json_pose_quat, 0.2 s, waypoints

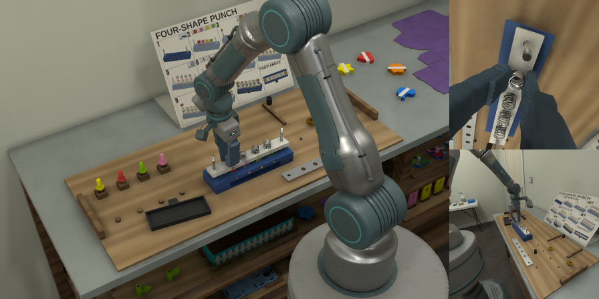R 507 -25 82, -2 -10 -99, 99 -16 0, 19. Base. Camera -482 761 1174, 60 -47 -65, -64 -77 -4
{"arm": {"position": [0.507, -0.025, 0.082], "rotation": [0.033, 0.762, 0.646, -0.041], "gripper": 0.019}, "base": [0.000, 0.000, 0.000]}

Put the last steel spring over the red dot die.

{"arm": {"position": [0.506, -0.026, 0.080], "rotation": [0.005, 0.762, 0.647, -0.005], "gripper": 0.000}, "base": [0.001, 0.000, 0.000]}
